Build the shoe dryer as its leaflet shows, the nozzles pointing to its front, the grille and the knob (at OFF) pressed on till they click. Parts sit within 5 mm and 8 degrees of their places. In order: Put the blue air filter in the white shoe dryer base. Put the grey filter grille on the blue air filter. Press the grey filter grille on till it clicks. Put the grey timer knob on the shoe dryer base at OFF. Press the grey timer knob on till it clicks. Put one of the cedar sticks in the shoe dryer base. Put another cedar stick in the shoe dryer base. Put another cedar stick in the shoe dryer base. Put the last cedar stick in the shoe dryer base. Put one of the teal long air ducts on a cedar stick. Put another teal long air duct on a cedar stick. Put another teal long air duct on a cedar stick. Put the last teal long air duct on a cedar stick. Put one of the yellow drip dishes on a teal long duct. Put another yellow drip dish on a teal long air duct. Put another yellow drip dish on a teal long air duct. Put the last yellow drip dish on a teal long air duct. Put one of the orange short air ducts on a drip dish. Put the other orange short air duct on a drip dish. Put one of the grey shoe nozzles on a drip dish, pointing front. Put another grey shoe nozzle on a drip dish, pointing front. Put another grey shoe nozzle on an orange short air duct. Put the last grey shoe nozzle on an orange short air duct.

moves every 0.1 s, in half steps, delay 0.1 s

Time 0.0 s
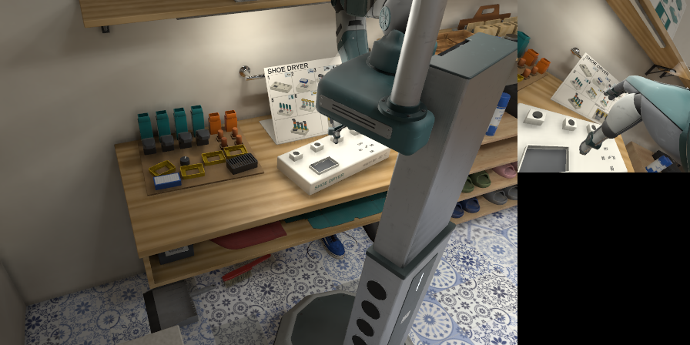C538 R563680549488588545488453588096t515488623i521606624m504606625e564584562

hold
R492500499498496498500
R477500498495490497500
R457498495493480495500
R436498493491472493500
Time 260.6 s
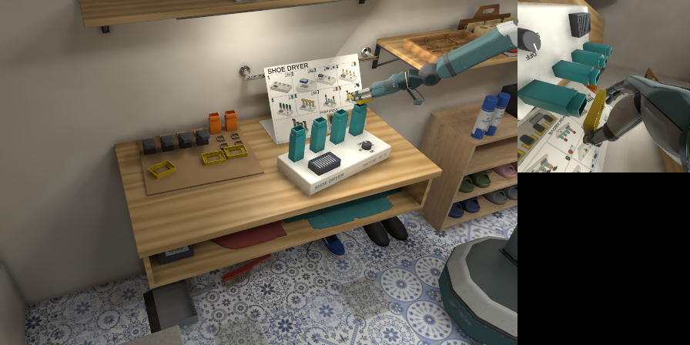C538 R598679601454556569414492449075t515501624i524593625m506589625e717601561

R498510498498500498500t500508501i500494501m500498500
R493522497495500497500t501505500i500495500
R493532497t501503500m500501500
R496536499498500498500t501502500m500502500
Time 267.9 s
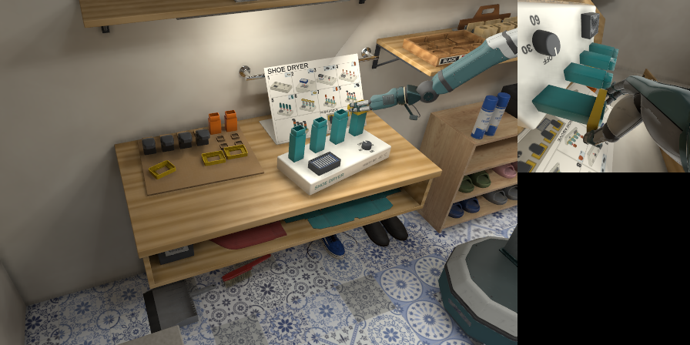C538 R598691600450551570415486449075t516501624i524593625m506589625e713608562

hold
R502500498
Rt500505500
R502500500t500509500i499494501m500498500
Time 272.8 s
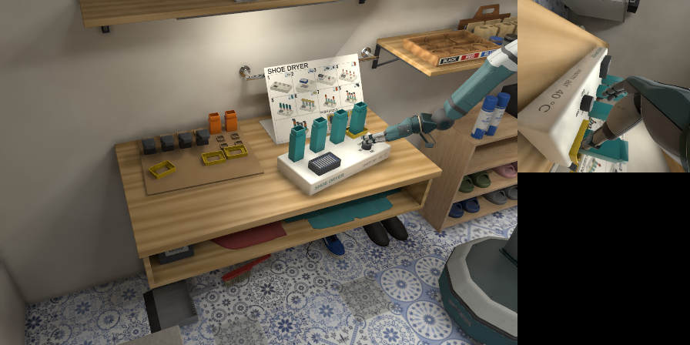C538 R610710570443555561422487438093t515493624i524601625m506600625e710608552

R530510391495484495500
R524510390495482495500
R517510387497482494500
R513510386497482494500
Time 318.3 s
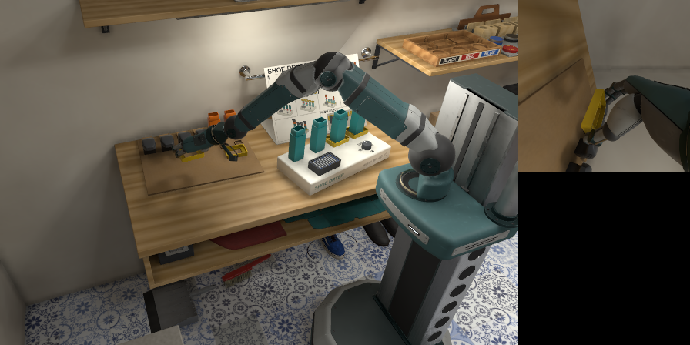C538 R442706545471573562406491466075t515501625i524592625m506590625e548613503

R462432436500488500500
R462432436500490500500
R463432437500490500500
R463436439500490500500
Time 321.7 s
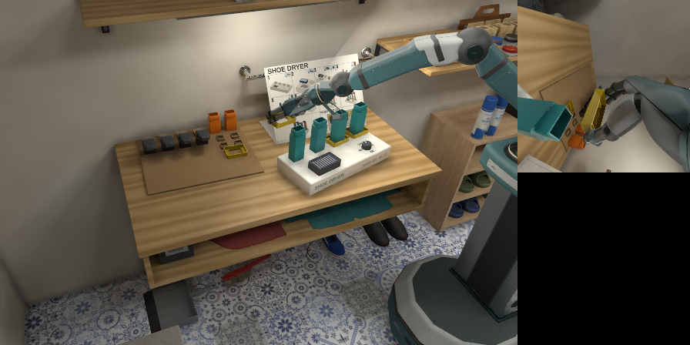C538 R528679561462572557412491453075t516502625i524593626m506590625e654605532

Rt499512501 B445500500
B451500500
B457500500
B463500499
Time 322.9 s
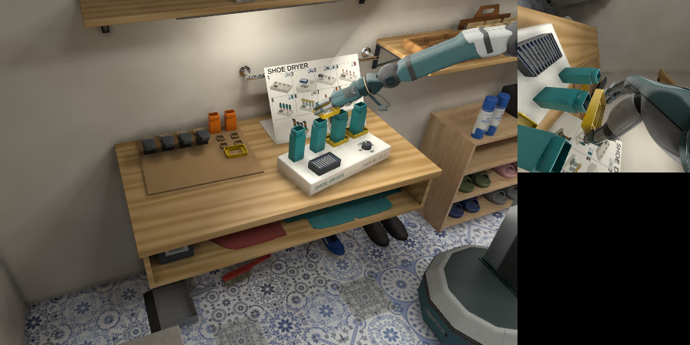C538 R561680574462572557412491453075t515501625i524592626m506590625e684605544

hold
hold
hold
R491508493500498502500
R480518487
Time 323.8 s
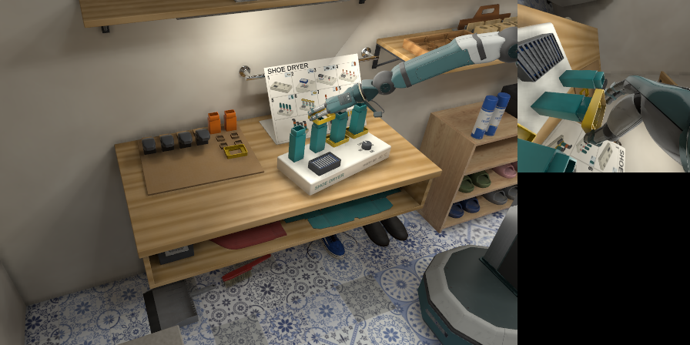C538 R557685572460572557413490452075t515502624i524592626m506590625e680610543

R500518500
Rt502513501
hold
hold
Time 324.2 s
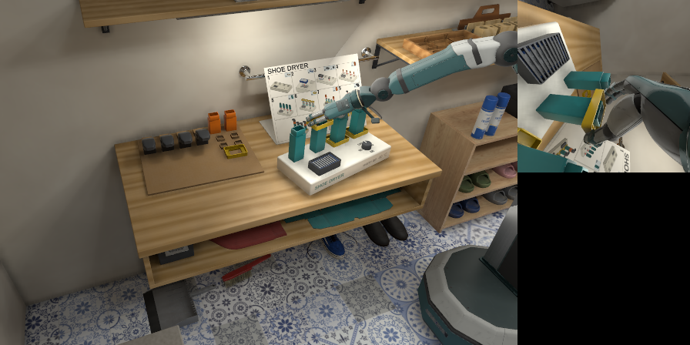C538 R556689571459572557413490451075t515501624i524592626m506590625e678612543

R496498499496500489500
R492498499494502479500
R492500501494500479500
R496502501498500486500
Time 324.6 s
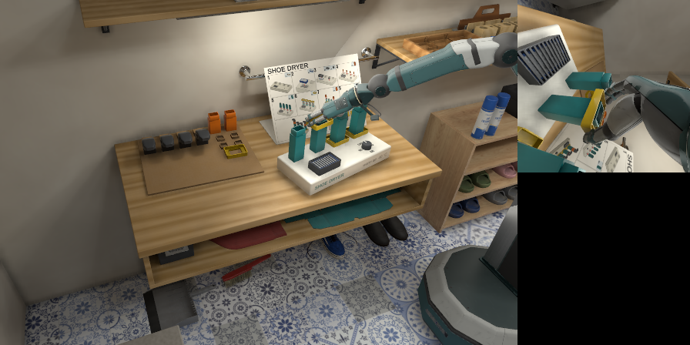C538 R555689571465576555413495452075t516501625i524592626m506590625e677614543

R504502499499500494500
R508502499
R508500499500500502500
R504502499501500504500
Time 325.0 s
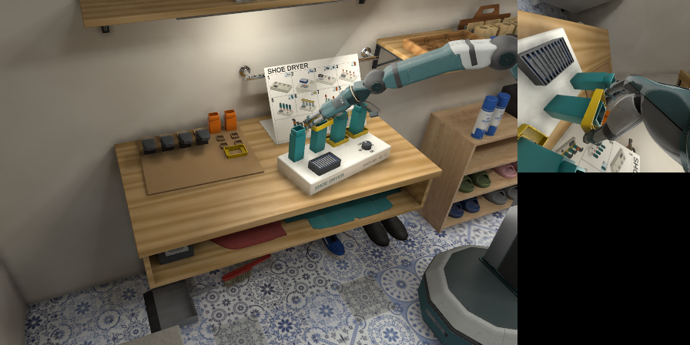C538 R556690571470578555412500452075t516501625i524592626m506590625e677615544

R502504500502500510500
R504508499502500514500
R502506500503500516500
R500506500502500514500
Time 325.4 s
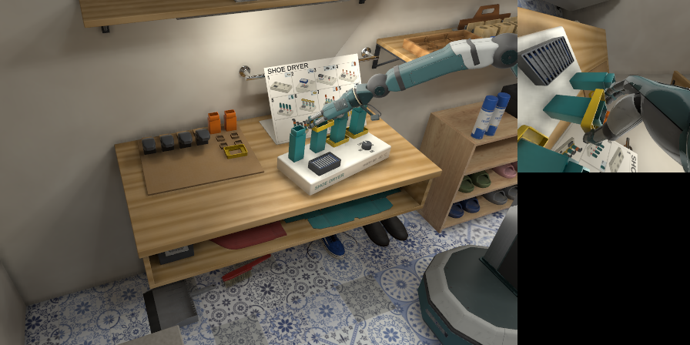C538 R557691571464575556413494452075t516501625i524592626m506590625e678613543

R500504500501500508500
R500502500501500504500
hold
hold
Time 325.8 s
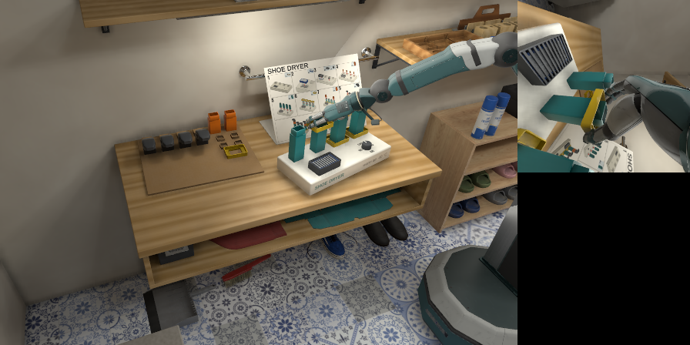C538 R556691571460572556413490452075t516501625i524592626m506590625e678613543

R500518500t500513500
R500536500
R500550500
R500554500
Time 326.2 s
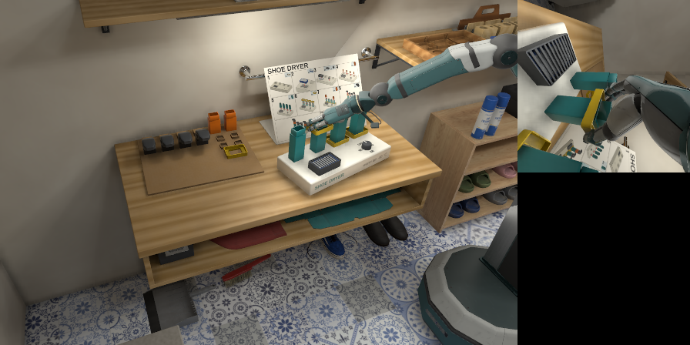C538 R556697571460572556413490452075t516502625i524592626m506590625e676616544

R502556500
R500556500
R500554500
R500552500
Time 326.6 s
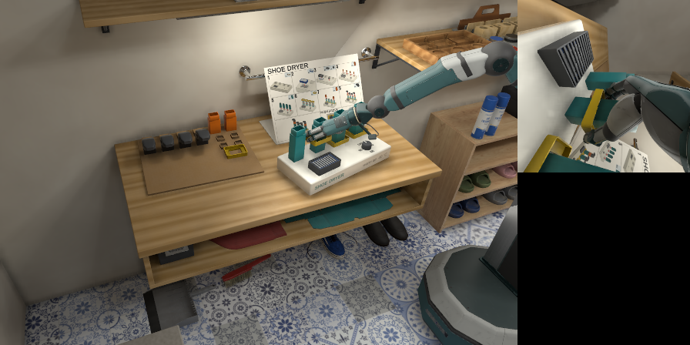C538 R556709571460572556413490452075t515502624i524592626m506590625e673623544

R502540500
R500526500
R500514500
hold
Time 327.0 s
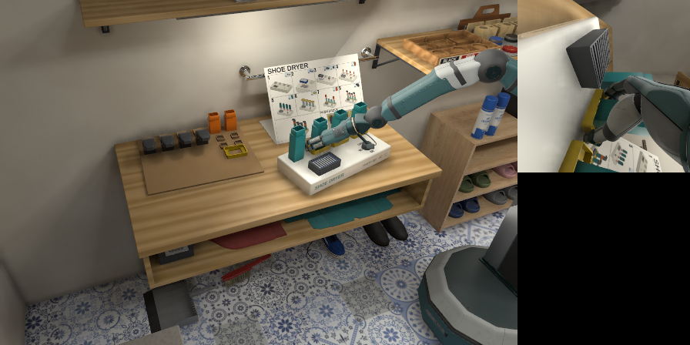C538 R556716571460572556413490452075t515502624i524592626m506590625e671626545

hold
Rt500509501i500494501m500497500
Rt500503500i500498500m500499500
Rt500499500i500501500m500501500
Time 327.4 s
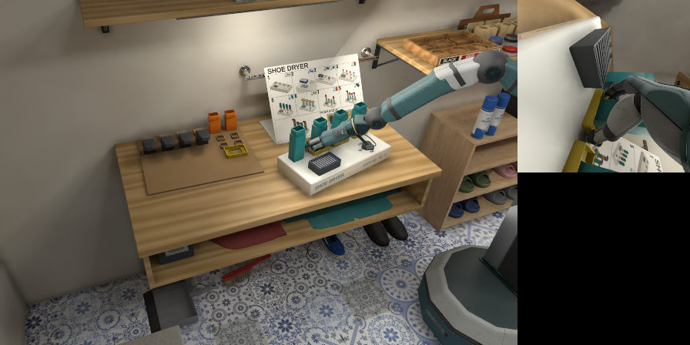C538 R556717571460572556413490452075t515502624i524593626m506590625e671627545

Rt500497500i500503500m500503500
Rt500495500i500505500m500506500
Rt501493500i500506500m500508500
Rt501496500i500503500
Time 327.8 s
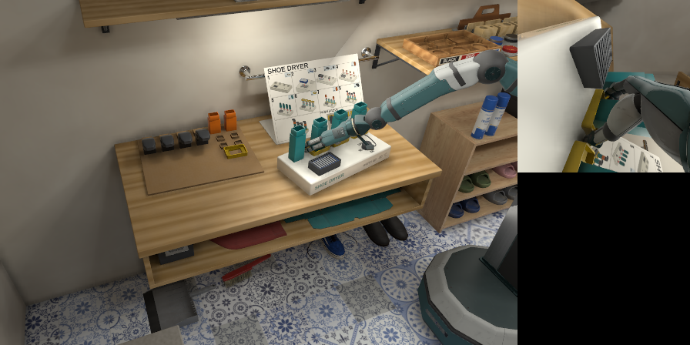C538 R556717571460572556413490452084t514497624i524597626m506594625e671627545

hold
hold
hold
R500498500t501499500
R500482500
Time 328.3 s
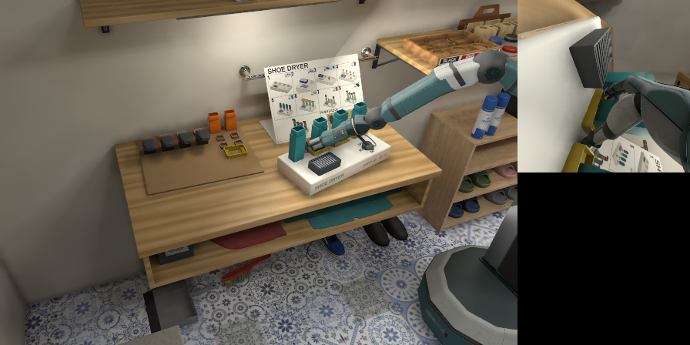C538 R556717571460572556413490452089t515495624i524599626m506599625e671627545

R500462500
R500436500
R500418500
R500406498t500501500
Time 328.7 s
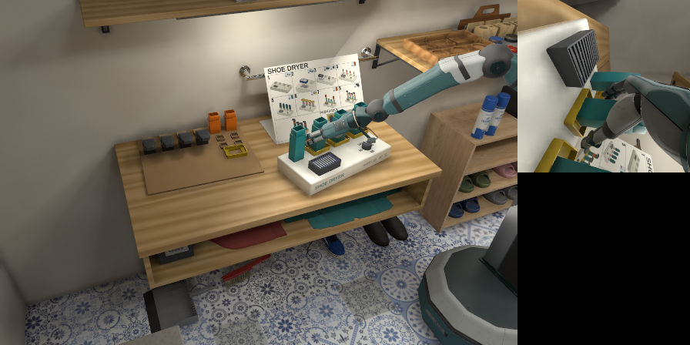C538 R556704571460572556413490452090t515494625i524599626m506599625e674619544

R500404500
R500404502
R508410509500502500500t500498500i500502500m500502500
R530436531500506500500
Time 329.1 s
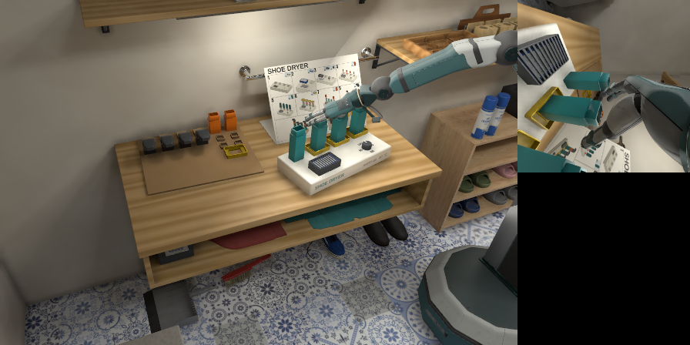C538 R557684572460572557413489452090t515494625i524600626m506599625e680609543

R554466555500510498500
R567488570500512498500
R570498573502512500500
R572502575502514500500
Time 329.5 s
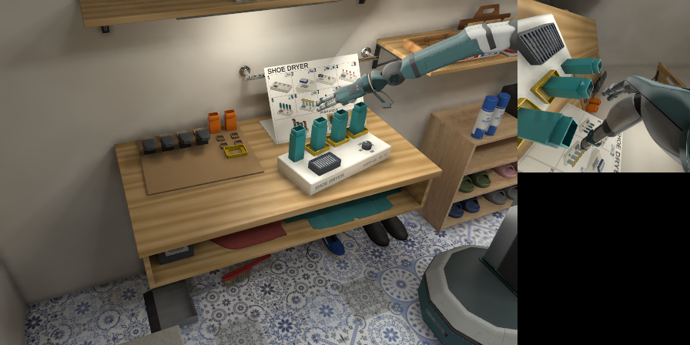C538 R568679583465572559410490458093t515493625i524601626m506601625e687602546

R572502575500514498500
R570502575502514498500
R570502575502514498500
R567502572502514500500
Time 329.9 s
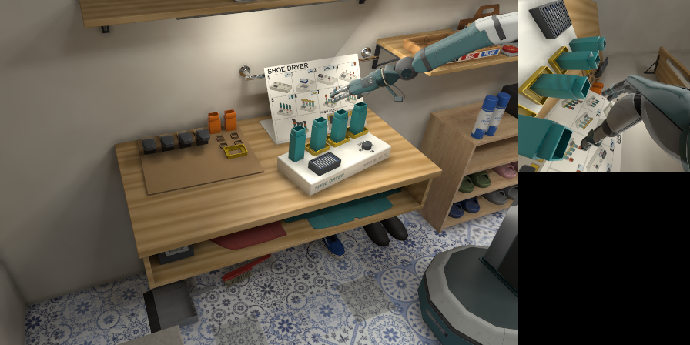C538 R585680600472572563406491469093t515493625i524601626m506601625e696595551

R562506564502512500500
R542518545502508498500
R521524525500504498500
R508518511
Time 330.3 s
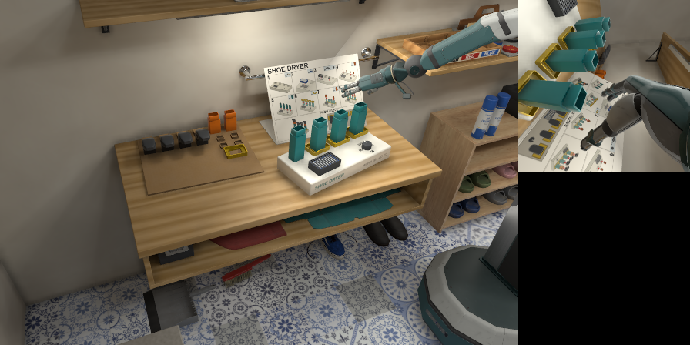C538 R595683610477572566404492475093t515493625i524601626m506601625e699594554

hold
R502500502500500500500
hold
hold
B504500500
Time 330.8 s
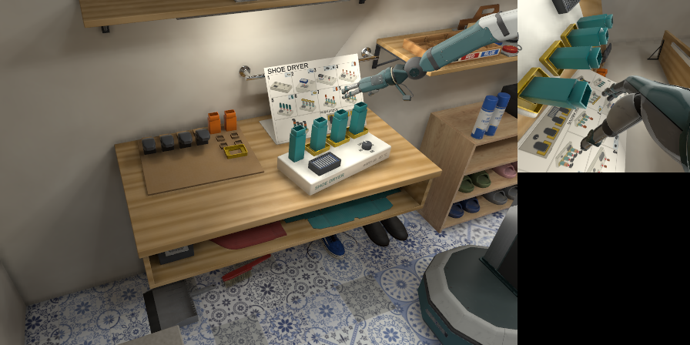C538 R595684610477572566404492475093t515493625i524601626m506601625e698594554

B511500500
B520500500
B527500500
B535500500
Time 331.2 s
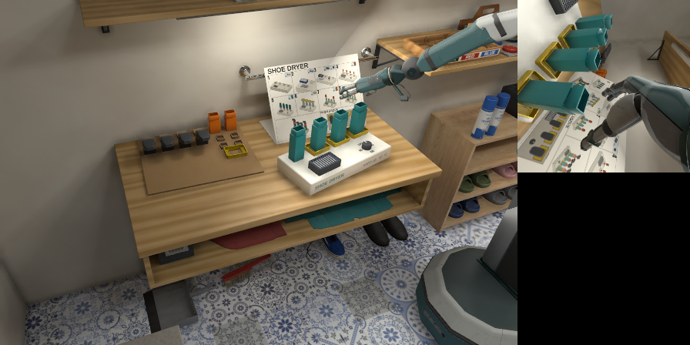C538 R590684608477572566404492475093t515493625i524601626m506601625e691594552

B542500500
B548500500
B553500500
B559500500
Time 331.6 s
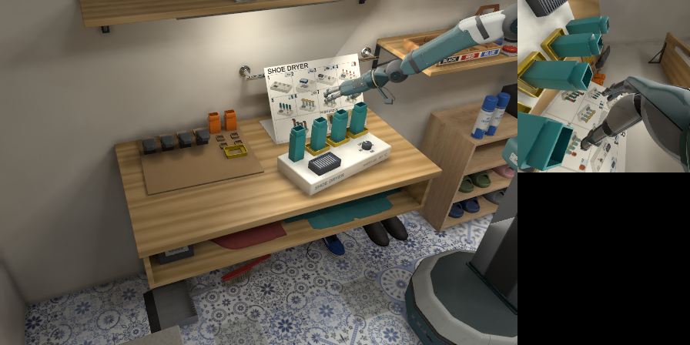C538 R572684601477572566404492475093t515493625i524601626m506601625e673594544

B564500500
B567500500
B569500500
B571500500
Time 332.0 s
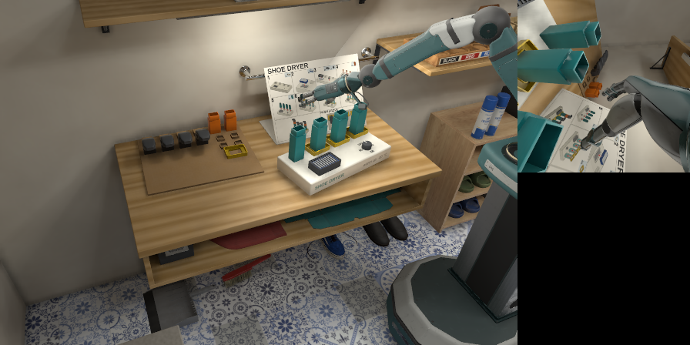C538 R546684591477572566404492475093t515493625i524601626m506601625e646594534

B572500500
B572500500
B571500500
B569500500
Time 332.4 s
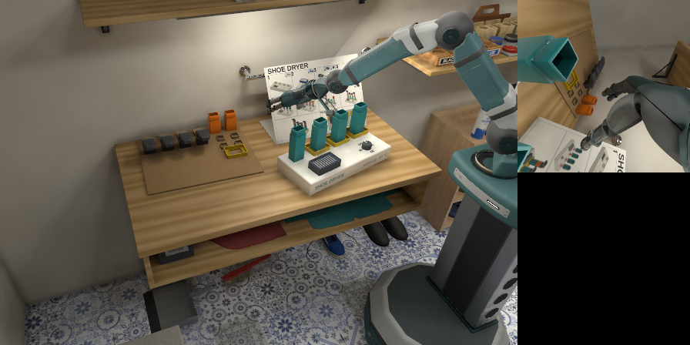C538 R517684580477572566404492475093t515493625i524601626m506601625e617594523

B566500500
B563500500
B558500500
B553500500
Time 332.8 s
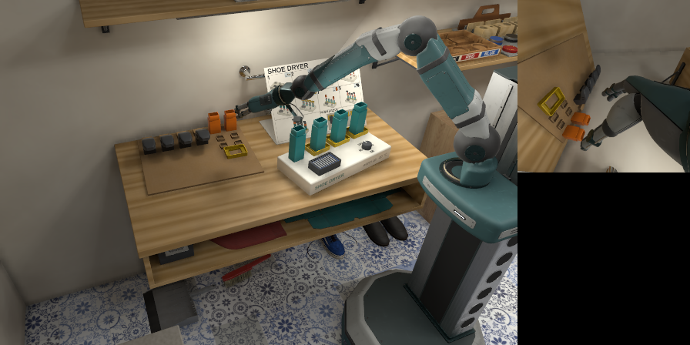C538 R494684571477572566404492475093t515493625i524601626m506601625e598594515

B547500500
B540500500
B533500500
B526500500
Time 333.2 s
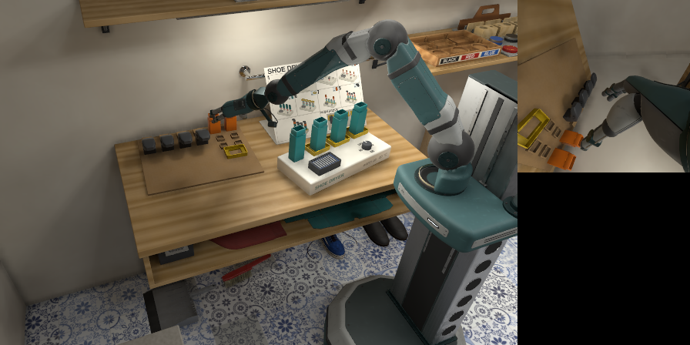C538 R473684563477572566404492475093t515493625i524601626m506601625e575594506

B518500500
B510500500
hold
hold
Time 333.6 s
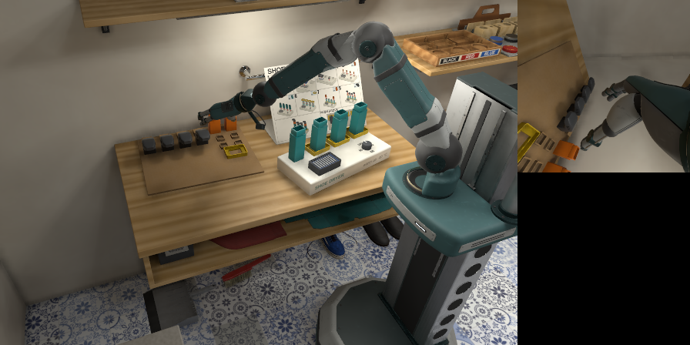C538 R467684560477572566404492475093t515493625i524601626m506601625e570594505

hold
hold
hold
R506518509500502500500
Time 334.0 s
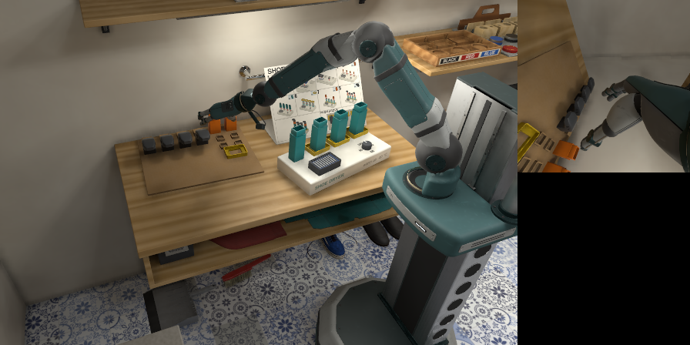C538 R467684560477572566404492475093t515493625i524601626m506601625e570594505

R514540520500504500500
R520566535502506500500
R526582544502508502500
R529592548502508502500
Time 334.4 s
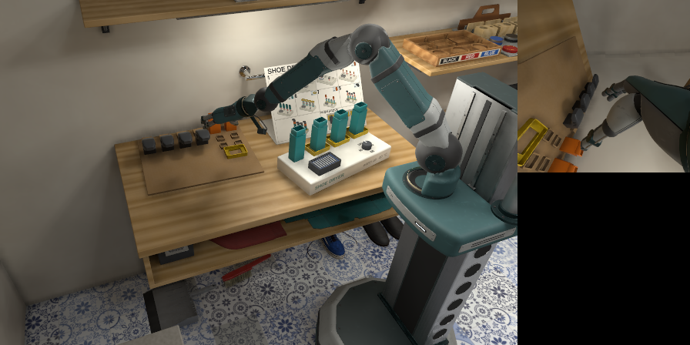C538 R470694566479571567403492478093t515493625i524601626m506601625e567599510

R529594552502508502500
R529592550502508502500
R528586546502508500500
R522566535502506500500
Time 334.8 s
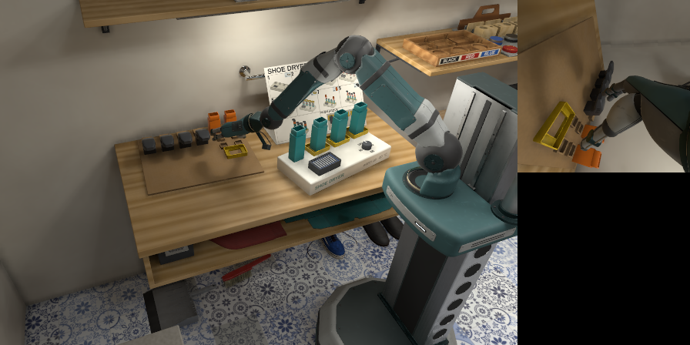C538 R476712575482570569402491484093t515493625i524601626m506601625e562608516

R517546526
R508522513502502500500
hold
R502500500
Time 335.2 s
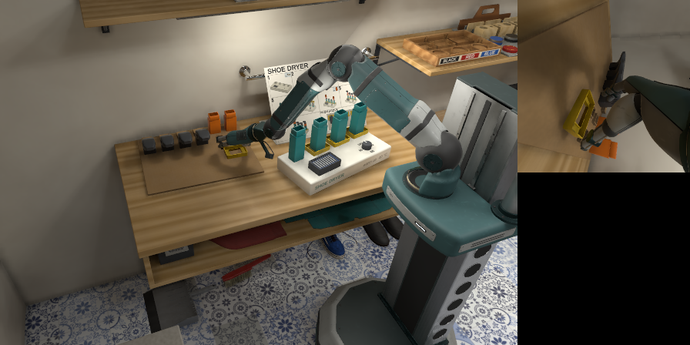C538 R479722581485569570401492487093t515493625i524601626m506601625e560615521

hold
R500502500
R500514500
R500528500500500502500
R500532500
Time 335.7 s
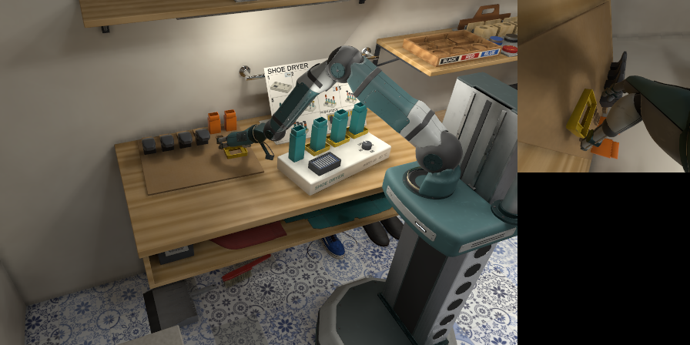C538 R479725581484569570401491487093t515493625i524601626m506601625e559617522

R500528500
R500516500
hold
hold
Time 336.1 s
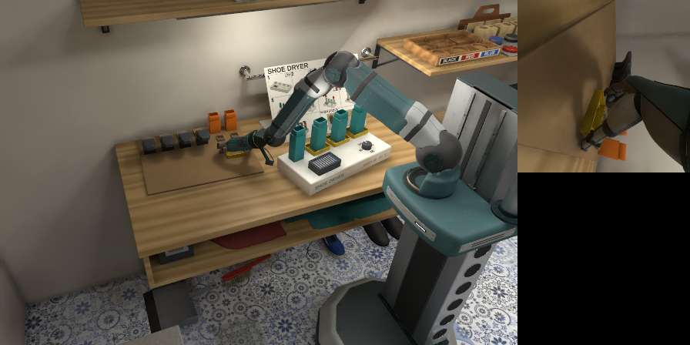C538 R479729581484569571401491487094t515492624i524601626m506601625e557620523

Rt500505500i500495500m500494500
Rt500505501i499496501m500499500
Rt500505501i499498500m500497500
Rt500503500i500498500m500495500
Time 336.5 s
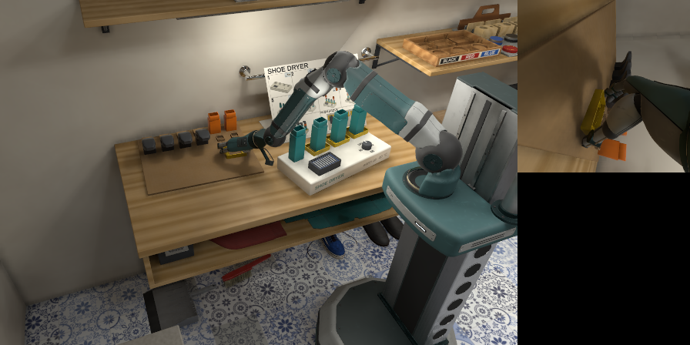C538 R479729581484569571401491487086t515497625i524598626m506598625e557620523

Rt500502499i500493499m500495500
Ri500498499m500495500
hold
Rt500504501
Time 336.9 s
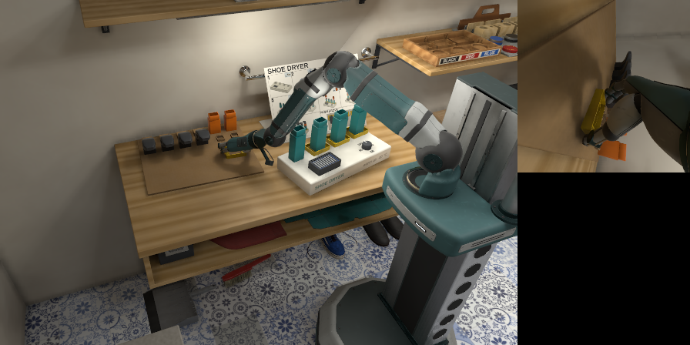C538 R479729581484569571401491487079t515499624i524594625m506592625e557620523

Rt500511501i500495501m500494500
Rt500515501i500492501m500492499
hold
hold
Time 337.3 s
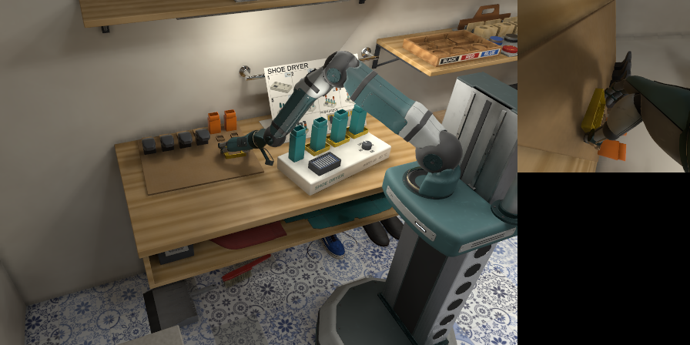C538 R479729581484569571401491487071t515503625i524595625m506585625e557620523

Rt501511500i499490501m500497500
Ri499489501
hold
R500498500t502507500i499492500m500501500
R500484500t502505500i499493500m500503500
R499464496t501503500i499494500
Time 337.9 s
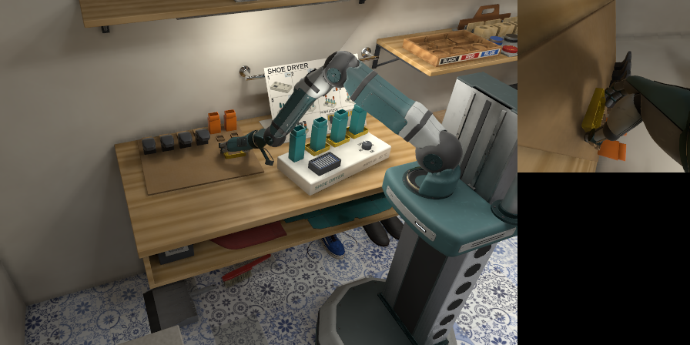C538 R479729581484569571401491487070t515503625i524595625m506583625e557620523

R496448474500496500500t500503500i499495501m500503501
R492438453500492500500t500502500i500496501m500503501
R487432437500490500500
R486430431500490500500t500502500
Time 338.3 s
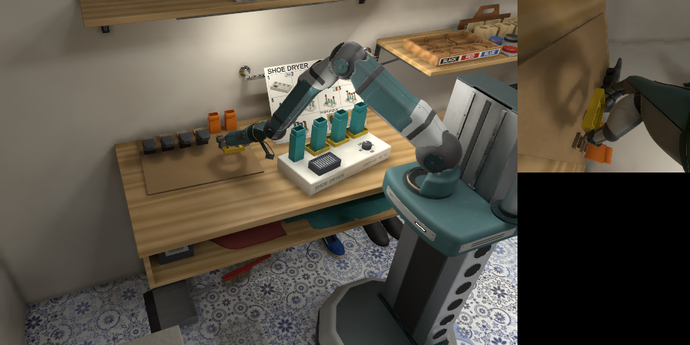C538 R478717574481569570402491483074t516501624i524594625m506587625e560612518

R486430429500488500500t500504500
R486432429500488500500t500505500i499496500m500499499
R485432427500488500500
R485432427498488500500
